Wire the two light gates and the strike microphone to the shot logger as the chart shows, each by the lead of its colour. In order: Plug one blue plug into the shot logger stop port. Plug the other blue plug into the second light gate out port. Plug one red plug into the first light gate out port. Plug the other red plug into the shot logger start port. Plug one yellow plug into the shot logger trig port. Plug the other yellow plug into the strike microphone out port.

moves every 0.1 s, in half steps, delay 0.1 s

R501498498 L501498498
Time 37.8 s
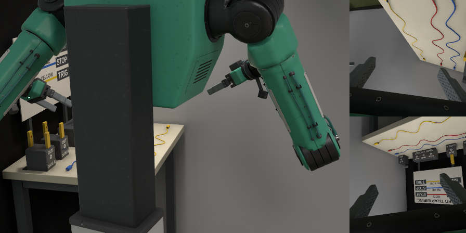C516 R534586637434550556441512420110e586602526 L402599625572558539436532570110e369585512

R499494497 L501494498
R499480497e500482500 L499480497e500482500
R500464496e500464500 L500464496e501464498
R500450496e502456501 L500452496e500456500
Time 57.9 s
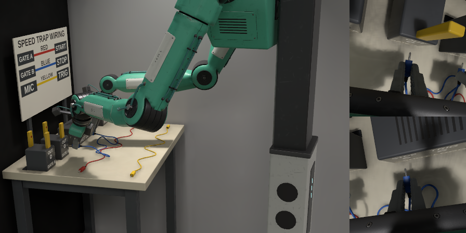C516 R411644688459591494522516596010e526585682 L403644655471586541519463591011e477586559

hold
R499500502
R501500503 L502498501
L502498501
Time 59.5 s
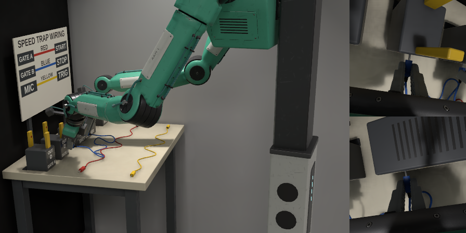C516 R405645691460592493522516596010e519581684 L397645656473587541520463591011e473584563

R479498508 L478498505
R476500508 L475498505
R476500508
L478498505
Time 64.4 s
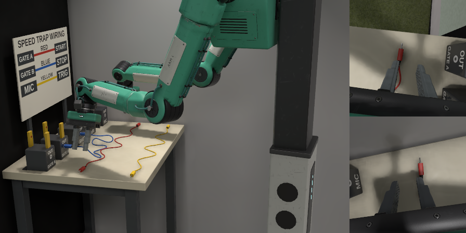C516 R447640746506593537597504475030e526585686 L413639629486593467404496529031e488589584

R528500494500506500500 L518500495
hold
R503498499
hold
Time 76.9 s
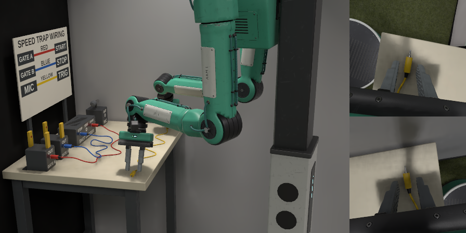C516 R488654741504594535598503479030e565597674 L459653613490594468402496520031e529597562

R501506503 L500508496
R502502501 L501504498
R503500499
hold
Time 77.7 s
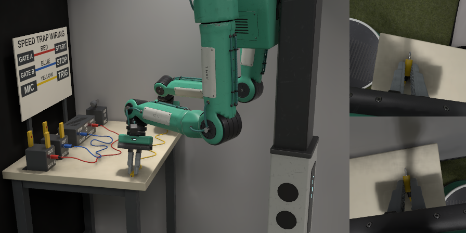C516 R488655742504594535598504479010e565597675 L459655613491594469402497520011e529597562

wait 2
R499480487 L503474507
R493462474500498500500 L502450520501502503500
R481452471499488497500 L492442542501510503500e479500522
R470452476499476494500 L482448562500518504500e462500533
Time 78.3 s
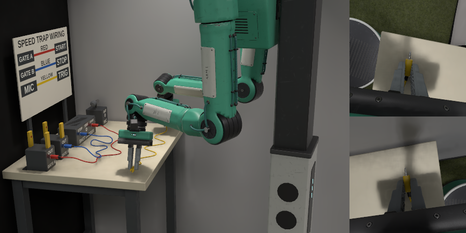C516 R487652740504594535598504480010e565597673 L459650615490595469402496521011e529597563

R460462491499466490500 L470466576502532508500e455500530
R454474501499458490500 L466484583505544510500e453498522
R451484509499454490500 L463492583505548510500e453496515
R451488514499452490500 L463494583508550510500e451496514
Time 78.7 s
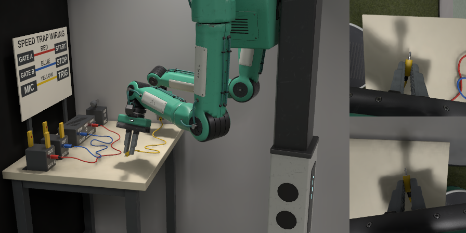C516 R478644737501593535600497504010e562597677 L453642630478594474410491542011e520597569

R452494516502454489500 L464496582511550509500
R450496518504454490500 L463496583511550509500
R451496521504454490500 L463496583511550509500
R449496520503454492500 L465496584512552508500
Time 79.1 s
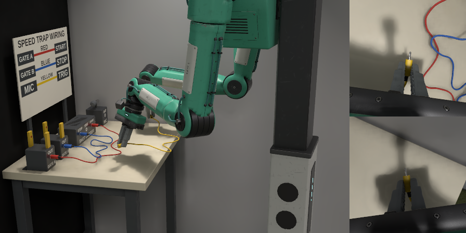C516 R467642741496593536592489538010e557595688 L445641649464593489432482571011e510596572

R449496520504454493500 L467496586513552506500e446488513
R449494520507454493500 L469496585513550506500e444484514
R450494518507454493500 L469496585514550504500
R450496518506454494500 L469494585515550502500
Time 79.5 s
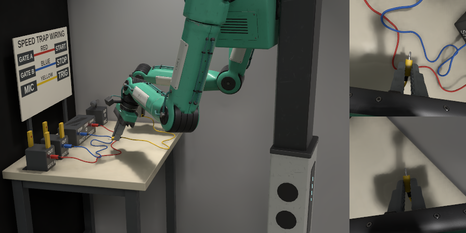C516 R456642746489592537572481566010e551592698 L437641668459591511465473589011e499593576

R448496519508452495500 L471494586516550501500
R449496520508454495500 L471494586516550501500
R449498517508454495500 L467494588514548500500
R447502516509458496500 L463498588513544499500
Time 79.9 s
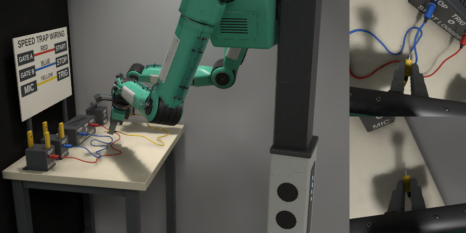C516 R444642750481591537544474586010e546588707 L430640687466588534500464593011e487588582

R442508517507470500500 L454506575508528498500
R440512519503482499500 L446512558506512499500
R449512513 L449516536
R462510507502498501500 L458514518
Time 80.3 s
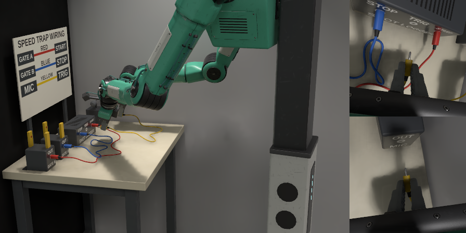C516 R431644754474589536522469592010e536583712 L421642703476586545520458589011e477579596

R481506500 L476508504
R497498498
hold
hold
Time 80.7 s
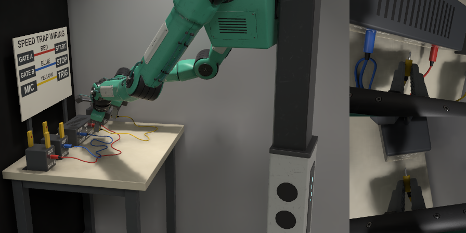C516 R426646755473589536521469593010e530580712 L414644706476585546520458589011e474575602

hold
R493496503 L493498496499500497500
R487494506499500497500 L488498492
R485494505 L485498493500500496500
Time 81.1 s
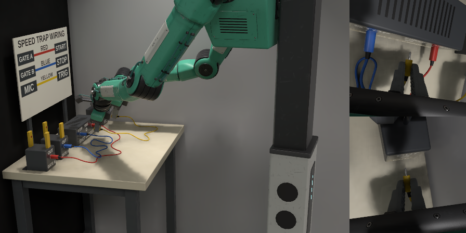C516 R426646756473589536522469592010e529579712 L414644706476586546519458589011e473574602

R486494503 L485500493
R489496502 L488496497
R489494502 L491498499
R490496501 L490496501
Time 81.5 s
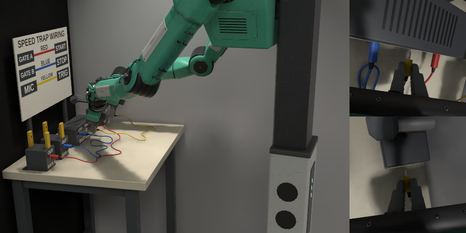C516 R422646757474590536521469593010e525576712 L410645705478586546519458589011e472572604

R487496501 L487496501
R483496504 L485496502
R480496506 L480496502
R480496506 L477498502
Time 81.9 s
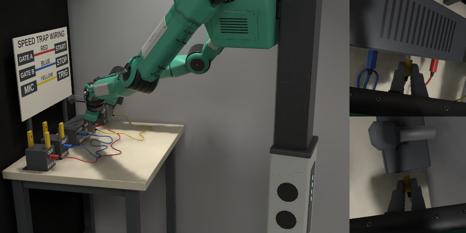C516 R420645758474590536521469593010e521574712 L408645706479586546519458589011e470569607

R477496507 L476498501
R477498507 L477498502501500503500
hold
hold
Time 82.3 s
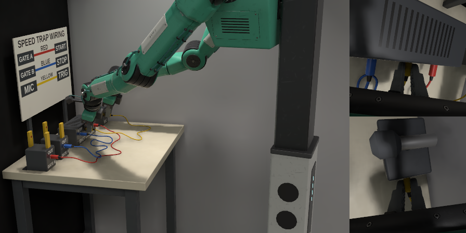C516 R418645758476590535521469593010e517571712 L406645706480587546519458589011e469566610

R496498502501500503500 L497498498
R507500500500500500500 L505500496500500500500
R508500498 L508500495
hold
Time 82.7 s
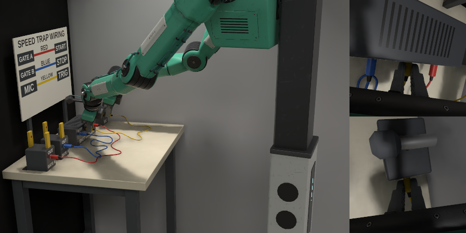C516 R418645758475590535521469593010e518572712 L406645706480587546519458589011e469567608

hold
R503500499500500500520 L500500496500500500520
R503498499 L502498494
R513484491 L514484485e496514473
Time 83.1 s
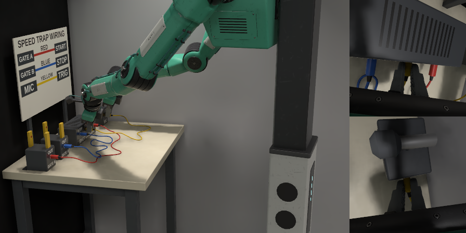C516 R418646758475590535521469593019e519573712 L406645706479586546519457588012e469568608

R526466478 L530464472
R541454462 L541450450
R547448449497500501500 L546444435497500501500
R546446435491500504500e554530494 L547446416488500504500
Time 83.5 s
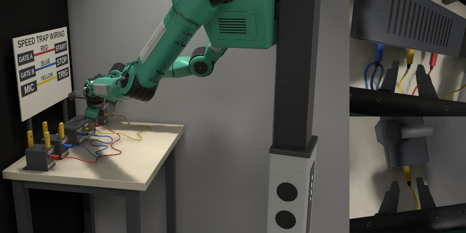C516 R423640754475590535521469593030e527578712 L411639701479587546519458589031e470576595

R544448424485500505500 L544450405479500508500
R545452415480500506500 L540454397473498509500
R542454408477500507500 L536456392470498509500
R539454409479500508500 L534458391470500509500
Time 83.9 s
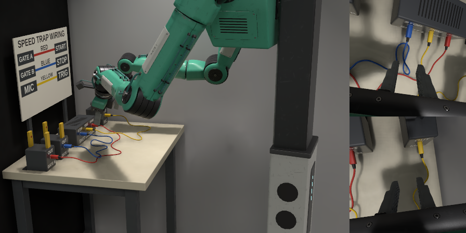C516 R433629739472592526522479595030e541586709 L421628681474591534520471594031e473582577

R537456412481500507500 L533458393472500511500e492500435
R533462422482500505500 L531462403475498510500e492498442
R527468432483500504500 L528468416477500507500e494496454
R522474447489500502500 L520474435483500504500e496498462
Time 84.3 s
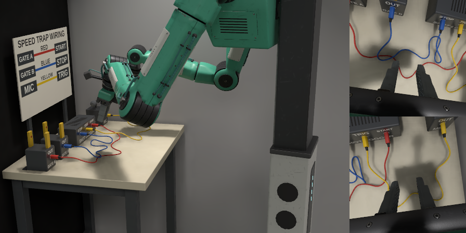C516 R441620721467593513522494597030e549591702 L428619659467593515521492597031e472583562

R518480461494500501500 L517480451e498498470
R511488479497500501500 L510488473
R505496492 L504496490497500501500
hold
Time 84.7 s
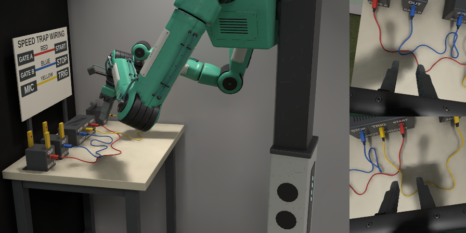C516 R445616712465594508522500597030e552592698 L431615648465593509521499598031e472583554

hold
hold
hold
hold
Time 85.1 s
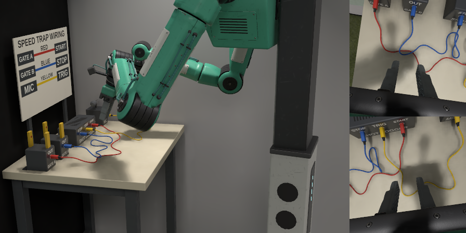C516 R445616712466594508522500597030e552593698 L431615648465593508521500598031e472583555

hold
hold
hold
hold
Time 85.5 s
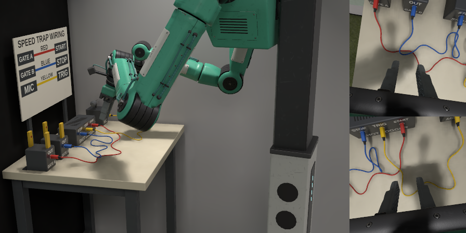C516 R445616712466594508522500597030e552593698 L431615648465593508521500598031e472583555

R501498498
hold
hold
hold
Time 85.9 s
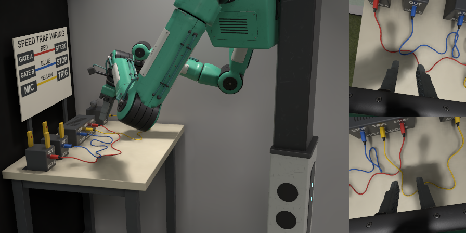C516 R445616712466594508522500597030e552593698 L431615648465593508521500598031e472583555

done
